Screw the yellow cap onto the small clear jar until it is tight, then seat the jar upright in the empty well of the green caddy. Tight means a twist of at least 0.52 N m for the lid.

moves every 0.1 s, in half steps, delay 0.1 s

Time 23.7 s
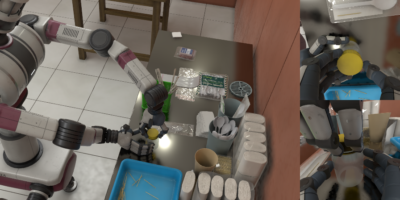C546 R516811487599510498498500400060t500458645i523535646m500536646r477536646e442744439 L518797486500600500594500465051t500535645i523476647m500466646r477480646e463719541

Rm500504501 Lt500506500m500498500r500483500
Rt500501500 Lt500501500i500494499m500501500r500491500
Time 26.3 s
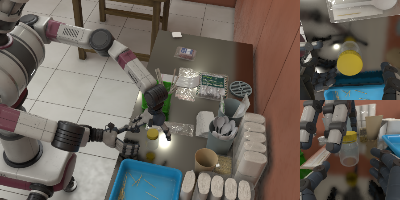C546 R500808486599511499499500400081t500450645i523549647m500549646r477548646e441741435 L518797486500600500594500467123t500571645i523399629m500431647r477399631e463719541

R486452460498494515500 L500498498504474499500t500489499m500510499
R483442440499492519500 L500498498504468499500t500492499m500510499
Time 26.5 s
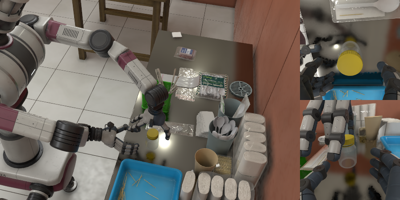C546 R498803483599516501501499400081t500450645i523549647m500549646r477548646e441734429 L518796486500600502597500475107t500563645i523397628m500438647r477399631e463719539

R480442429499490521500 L500500500504466501500t500494500m500511500
R479448425499490521500 L500500500504464501500t500495500m500512500
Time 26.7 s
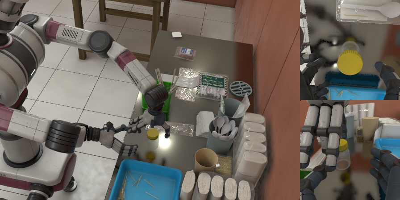C546 R496797475597524504505499400081t500450645i523549647m500549646r477548646e439723420 L518796486499600503599501488097t500560645i523397629m500444646r477399631e462720538

R480454421497490521500 L500498500504464501500t500494500m500512500
R480454414499492521500 L503500505506464499500t500493500m500512500
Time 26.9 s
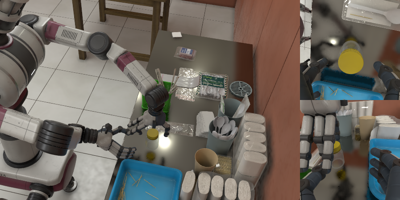C546 R493792468595531508509499400088t500443644i523549647m500549646r477548646e435714412 L517795485497600503600503503088t500557645i523397629m500451647r477391623e461721535

R481456408500492523500t500508501 L504504509505468497500t500492500m500512500
R480460406499492521500t500514502 L507508513507472496500t500491500m500505500
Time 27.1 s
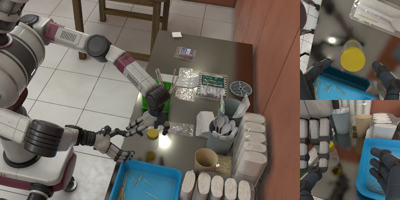C546 R491788460591539510512498401097t500434643i523549647m500549646r477548646e429705404 L517795484495600504598504520077t500553645i523397629m500458647r477387617e460721533

R484468421502494516500t500521503 L510510516507474494500t500491500m500505500
R489480439503494512500t500528503 L509508512505476495500t500491500m500504500
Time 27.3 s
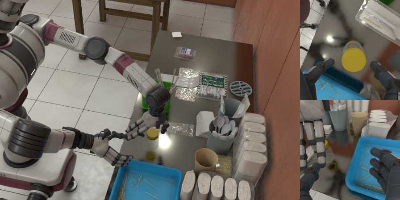C546 R489785452589544512514499401087t500444645i523549647m500549646r477548646e421698397 L517796486495600507595502532070t500549645i523397629m500461647r477395627e460723532

R496492474t500508500 L506498499503474497500t500491500
Rt500499500 L501498498504472499500t500491500m500502500
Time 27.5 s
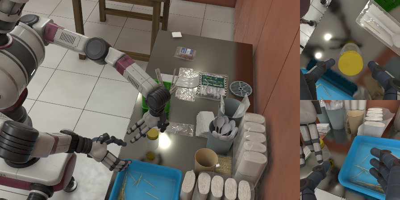C546 R489784448587546514516500401077t500454645i523549647m500549646r477548646e417696393 L518795486495600508591501542063t500544645i523397629m500463647r477398630e459724530

L500500500504476499500t500497500i500501501m500510499r500500499
L502500501502482500500t500498500i500501500m500501500r500499499
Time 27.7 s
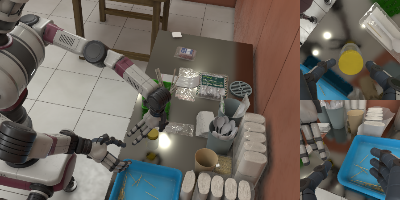C546 R489784448587547514516500401080t500451645i523549647m500549646r477548646e417696393 L518795486495599509586500550057t500540645i523397629m500465647r477399631e458725529

Lt500495499m500506499
Lt500498499i500500499m500496500r500496496
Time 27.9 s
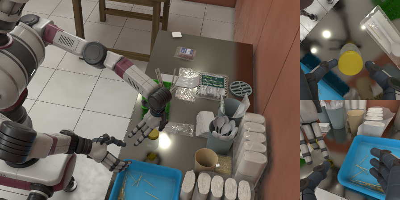C546 R489784448587547514516500401081t500450645i523549647m500549646r477548646e417696393 L518795486494599508584500554054t500540645i523400631m500468646r477400632e458726528

hold
Lt500495500m500502500r500497497
hold
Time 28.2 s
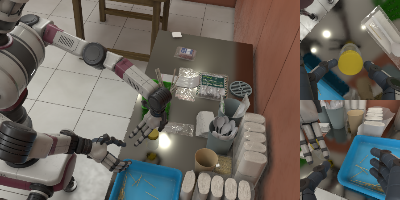C546 R489784448587547514516500401081t500450645i523549647m500549646r477548646e417696393 L518795486494599508584500554054t500537645i523402633m500466646r477400632e458726528

L500502500
Lt500498500i500496496
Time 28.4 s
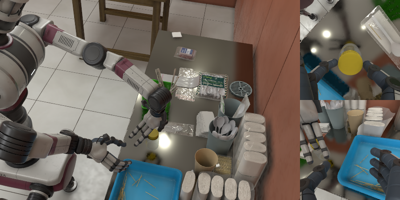C546 R489784448587547514516500401081t500450645i523549647m500549646r477548646e417696393 L518796486494599508584500554048t500534645i523402633m500468646r477400632e458726528

Lt500492499i500498498m500513498r500499499
Lt500485497i500501501m500523494r500502502
Lt500484496i500504503m500524493r500505504
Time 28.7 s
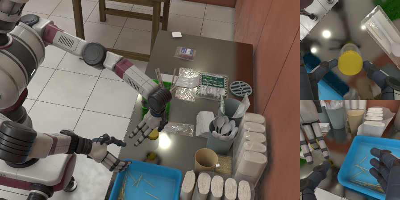C546 R489784448587547514516500401081t500450645i523549647m500549646r477548646e417696393 L518796486494599508584500554046t500534645i523403634m500470646r477401632e458726528

Lt500484496i500505504m500522494r500507505
Lt500487497i500506504m500517495r500507505
